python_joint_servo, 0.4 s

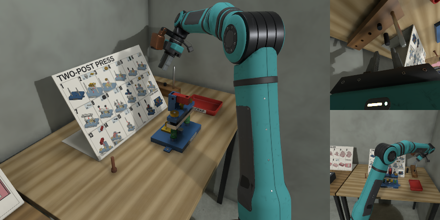R joints 63 21 80 30 89 -109, 508 -641 145, 38 35 -86, -68 74 1, 32. Camera 245 383 530, 20 -84 -51, -97 -24 1
arm.servo_j([1.104, 0.366, 1.392, 0.518, 1.550, -1.903])
arm.gripper.move(0.032)

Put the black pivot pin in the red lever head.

arm.servo_j([1.132, 0.427, 1.415, 0.552, 1.578, -2.075])
